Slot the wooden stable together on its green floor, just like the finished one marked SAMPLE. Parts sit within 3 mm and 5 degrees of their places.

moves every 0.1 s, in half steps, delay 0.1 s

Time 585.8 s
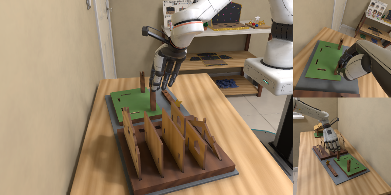C529 R505592451470595492499508600006t521552676i530584679m506574677r482575673l461578655e608498482

R504500512
R502502511t503506498
R502502511
R503504507
R502506504
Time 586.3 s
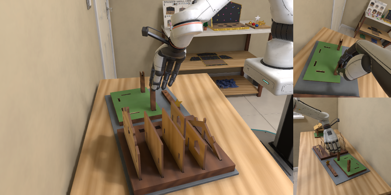C529 R505593454470595492500508600006t522551676i530584679m506574677r482575673l461578655e608497483

R503508502
R503508502
R502496501
hold
hold
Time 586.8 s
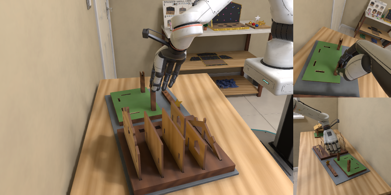C529 R505595454470595493500508600006t523552676i530584679m506574677r482575673l461578655e608498483

hold
hold
hold
R503494502
R502490501
R501488496t500506499
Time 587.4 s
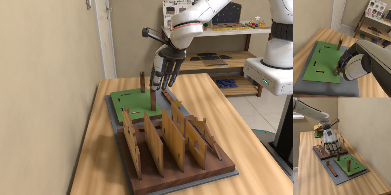C529 R505594454470595493500508600006t523551676i530584679m506574677r482575673l461578655e608498483

R500490490500498500500
R501494488
R501496491
R501496496
hold
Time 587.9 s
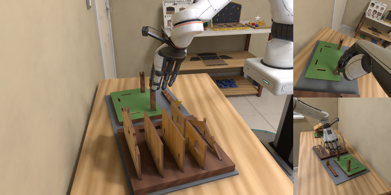C529 R505592451470595492499508600006t522551677i530584679m506574677r482575673l461578655e608498481

R501496503500500500500
hold
hold
R503500507
R503502509
R504502512
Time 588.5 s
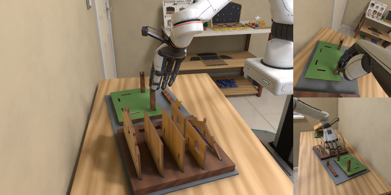C529 R505592452470595493499507600006t522551677i530584679m506574677r482575673l461578655e608498482

R502500511
R502500511
R504502512
R504506508
R502506504
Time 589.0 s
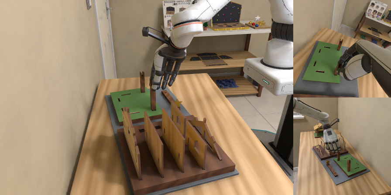C529 R505594454470595493499508600006t522551677i530584679m506574677r482575673l461578655e608497483

R502508501
R502508501
R502510501
R501508503
R502508504
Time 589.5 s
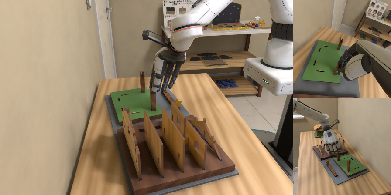C529 R505597454470595493499507600006t522551677i530584679m506574677r482575673l461578655e608498482

R503506502
R502504501
hold
R502498504
hold
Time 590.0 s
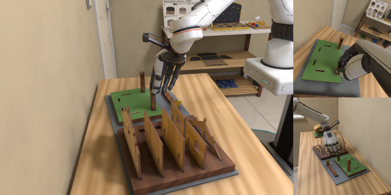C529 R505598454470595493499507600006t522551677i530584678m506574677r482575673l461578655e607499482

R502498501
hold
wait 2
Rt502504498i499498499m500501500
Rt501489502i500515503m500513503r501494496l501498499
Rt500466504i502535504m500532506r503479476l507487490
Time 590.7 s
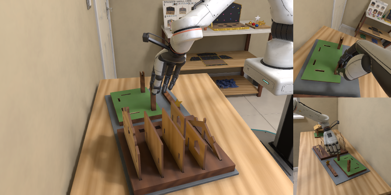C529 R505598454470595493499507600008t522551676i530585679m506575677r482575672l461578655e607498482

Rt499448502i503552500m502559503r504475446l513473465
Rt499448497i502537498m503557498r502490435l509478442
Rt500467495i501523496m503535496r500505452l501495446
Rt500483496i501511497m501517496l499504472
Ri501509497r500502494l500502492
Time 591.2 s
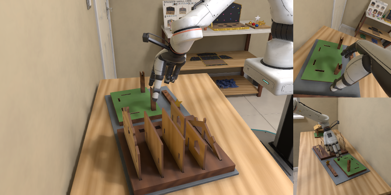C529 R505598454470595493499507600129t522491677i533639680m509642680r486554601l471551596e607498482

Ri501505499r500501498l500500497
Ri500501500
Ri500501500
Rl500501498
hold
hold
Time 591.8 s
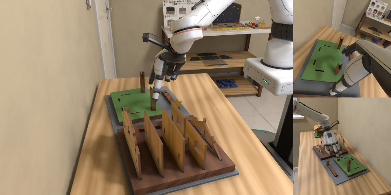C529 R505598454470595493499507600136t522484675i534649677m509649678r486557594l470555585e607498482

hold
R501488503
R501480503
R501472498500496500500
R501470496500492500500
R497470486502486501500
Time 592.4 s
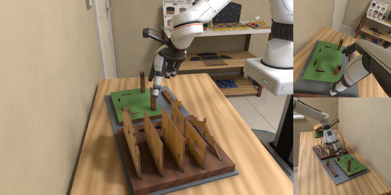C529 R505593454470595492497507600136t522484675i534649677m509649678r486557594l470555585e608497483

R495474479502478501500t500507501i500497501m500497500
R493478471502472501500t500513501i500492501m500491500
R491480467502470501500t499515501i500489501m500487500
R489480463501468503500t499513500i500489500m500488500
R488480460501468503500t500513500i500490499m500488500
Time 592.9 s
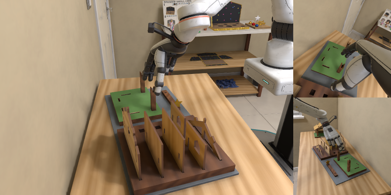C529 R503588446472595487473505596117t521499677i534638678m508638678r486557594l470555585e612495483

R488480460501468503500t500513500i500489500m500488500
R488482458502468504500t500514500i500489500m500488500
R488482458502468504500t500512500i500487500m500488500
R487482455501468503500t500510500i500489500m500488500
R486480456501468503500t500509500i500488500m501488500
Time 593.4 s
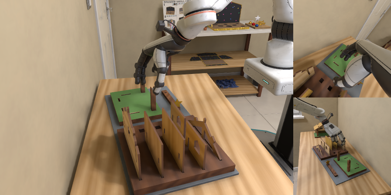C529 R499583433475595482445502584078t521519677i534619678m508618678r486557594l470555585e614493483

R486482454501468503500t500508500i500488500m501488500
R487484455498468503500t500508500i500488500m500488500
R487482455499468504500t500509500i500488500m500488500
R487480455499468504500t500509500i500488500m500488500
R486482454499468504500t500509500i500488500m500488500
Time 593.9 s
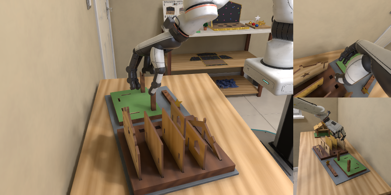C529 R495579420480595476422499563045t521533677i534600678m509599678r486557594l470555585e614493482

R486482456499468504500t500510500i500488500m500490500
R486482456499468504500t500510500i500494500m500495500
R487482459499468504500t500500499
R487482459499468504500t500504499i500496499m500496499r500500498l501500498
R487484462499468504500t500499500i500499500m499500500r500499500l501500500
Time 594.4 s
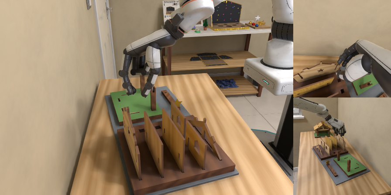C529 R491574407485595473407495536023t521543676i534588678m509588678r486557594l470555585e612495481

R488486465499468504500t500506499i500497499m500498499r500500499l500500499
R488484468498470506500t501510498i499496499m500496499r500500496l500501497
R488486468499468504500t501514496i499494498m500494498l501501496
R490488469499468504500t500497501i500502501m500502501r500500502l501500502
R489490470499470504500t499493502r500500503l500500503
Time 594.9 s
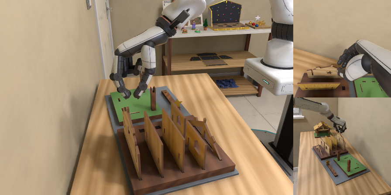C529 R488571396490595471401492506004t522555673i533581676m509581676r486557590l470556581e609498481

R491490474498470503500t499492503r500500503
R492494477498472503500r500500501l500500501
R494496484498478503500
R496500488498484503500
R499502494499488502500
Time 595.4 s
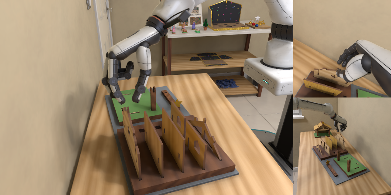C529 R486570389495595470403488479018t521546677i533586678m509586678r486557594l470556585e604504480

R500506500
R501504503497498501500
hold
hold
hold
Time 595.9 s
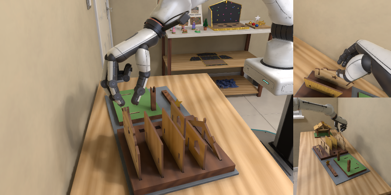C529 R486571388495595470404488476018t521546677i533586678m509586678r486557594l470556585e603504480

R502504501
R502512501
R501526503
R501536503
R501540503
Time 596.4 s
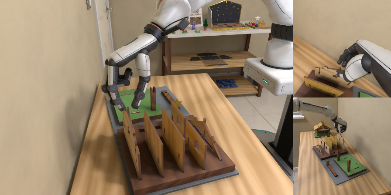C529 R485576388495595470404488476018t521546677i533586678m509586678r486557594l470556585e602505480

R502540501
R503534502500502500500
R503526502t500504500i500497500m500497500
R501514503t500506500i500495500m500495500
R501508503i500494500m500495500
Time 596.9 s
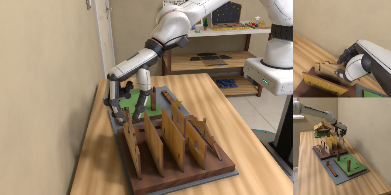C529 R485586388495595470403488477015t521548677i533584678m509585678r486557594l470556585e601507479

Rt500505500i500494500m500495500
Rt500505500i500494500m500495500
Rt500505500i500494500m500495500
Rt500500499i500499500m500495500
Rt501508497i499495498m500497498r500500499l500500499
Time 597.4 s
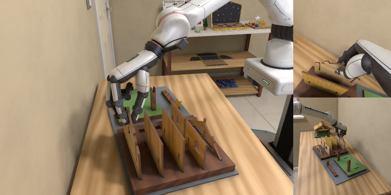C529 R485586388495595470404488477003t521553678i534577679m509578679r486557594l470556585e601508479

Rt501516495i498493497m499495497r500500496l501500496
Rt502522493i498491496m499494496
Rt502520493m499493496r500500496l501501496
R502492501i498489496m500491496r500500496l501501496
R502482501r500500496
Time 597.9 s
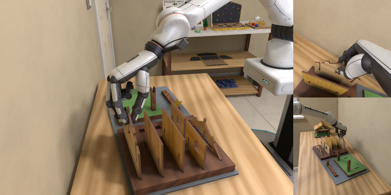C529 R485587388495595470403488477001t521555676i534577678m509578678r486557589l470556580e601508479

R501468503r500501496l500501497
R502462504r500501496l500501497
R502466504
R502476501r499501496l500501497
R502486501
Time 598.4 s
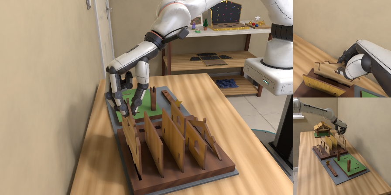C529 R485579388495595470404488477001t521555677i534576678m510577678r486558583l470558575e602506479

hold
Rr500502499l500501499
hold
R501496503
R500490507r499502499
R499484516
R495482535
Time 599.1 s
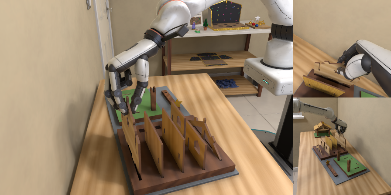C529 R485578388495595470403488477001t521555677i534576678m510577678r486560580l469559573e602506480

R489482558
R484486579
R482494592
R481498598501502498500
R479500600
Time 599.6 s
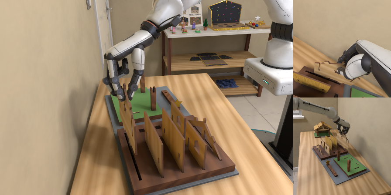C529 R482575405495595470404487477001t521555677i534576678m510577678r485561580l469560573e603499488

R479500600
R481502601499500497500
R479500600
R480502603501502498500
R481502601
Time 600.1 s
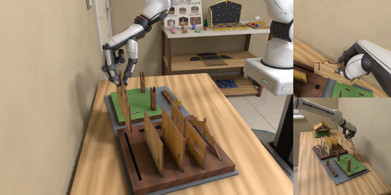C529 R476576432496595470403488478000t521555677i534576678m510577678r485561580l469560573e603494499

R481502598
R480504596
R482504585500502500500
R486506573
R490508556
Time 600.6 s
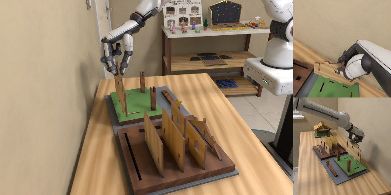C529 R470578458495595470403489479000t521555677i534576678m510577678r485561580l469560573e601493509

R495510535
R499510519t503519493m499491495
R502504508
R502498504503502499500
hold
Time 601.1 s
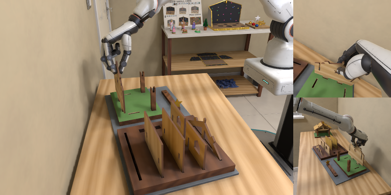C529 R468581467495595470403489479000t522555676i534576678m510577678r485561580l469560573e600494512

R502496501500500500500
R502498501
hold
hold
hold
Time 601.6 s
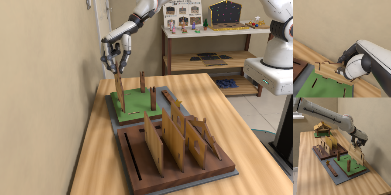C529 R468581467496596471403489479000t522555676i534576678m510577678r485561580l469560573e600494512

R502498501
R502500501500498500500
R502504501498498499500
R501506503
R501506503
R502506501
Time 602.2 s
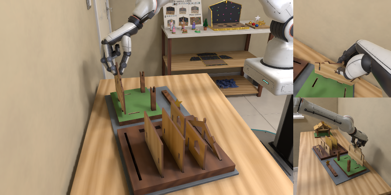C529 R468582467497595470403490479000t522555676i534576678m510577678r485561580l469560573e599495512

R502506501
R502506501
R502508501
R503508502
R503508502
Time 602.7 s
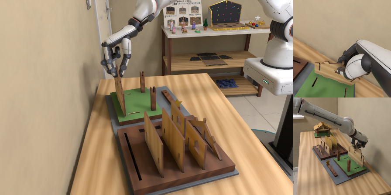C529 R468585467497595470403490479000t522555676i534576678m510577678r485561580l469560573e598496512

R502506501
R502504501
R502500501
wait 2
Rt502510497i498495498m499496498
Rt499500500i500499500m500499500
Rt500499500i500501500m500501500
R502500501498500499500t500499500i500502500m500502500
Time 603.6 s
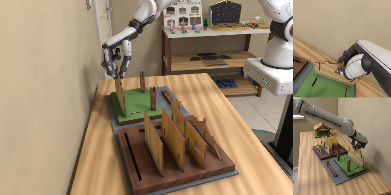C529 R468586467496595470403490479003t521553677i534577679m510578678r485561580l469560573e598496512

Rt500499500i500502500m500502500
Rt500498500i500503500m500503500
Rt500493500i500508500m500506500r500497504l501498503
Rt500494500m500506500r501496505l500498504
Rt500497500r500498509l501497508
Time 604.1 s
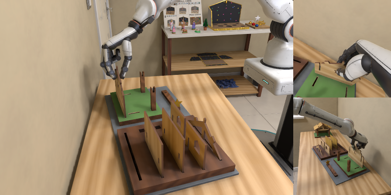C529 R468586467497595469403490479014t521548677i534583679m510584678r486559582l469558574e597496512

Rr500499506l501499505
R502492501m499500500
R502482501i499500499r500500503l501500502
R502462501r500500503l500500502
R502440501r500500503l500500502
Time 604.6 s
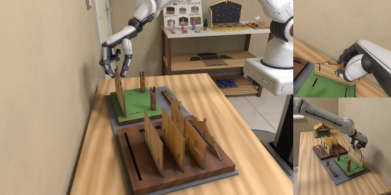C529 R468584467497595469403490479018t521547677i534586678m509586678r486557590l470556581e598496512

R507428497502500501500r500500503l500500502
R514424490505498503500
R525438478509498504500t500502500l501499502
R537454465514498505500t500506499i500499500m500498499r500500499l501499500
R552478453520498506500t500501500m500499500r500500501l501500501
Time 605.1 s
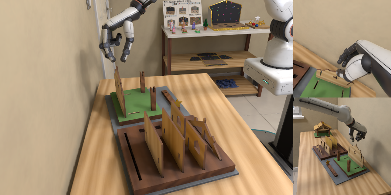C529 R472566464494596474403488478017t521548677i533586678m509586678r486557594l470556584e605490511

R565496441523498509500t500503499m500498500r500500499
R570510434523498509500t500498500i500499500m500500501r500500501
R570520434523498506500
R567528439521498505500
R568532440518498505500
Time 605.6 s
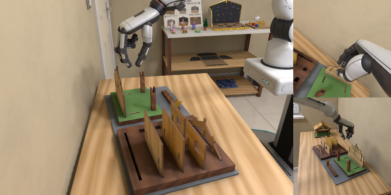C529 R488568448488599494404486474014t521549676i533585678m509585678r486557594l470556585e618482504

R568532440518498505500
R568532440517500504500
R573536436517500504500
R574538435517498504500
R573538436517498504500
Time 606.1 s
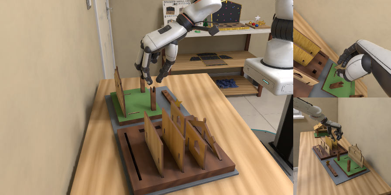C529 R507578431482598510405485472015t521549676i533585678m509585678r486557594l470556585e625481497

R568538440514500505500
R561534447510500502500
R551530458509500501500
R534524472507500500500
R519518486504498501500
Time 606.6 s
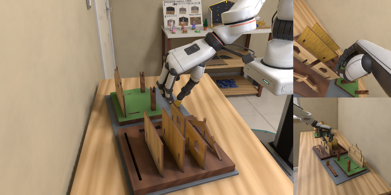C529 R522588417479595521406485470015t521549676i533585678m509585678r486557594l470556585e628483487

R511512495
hold
hold
hold
R501502503
R501510503
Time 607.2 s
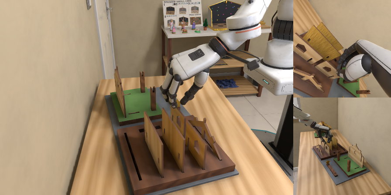C529 R524590415478595522406485469015t521549676i533585678m509585678r486557594l470556585e628484485

R501522503
R501528503500502500500
R501528503
R502524501t500502500i500499500m500496499
R502514501t500504500i500496500m500494499
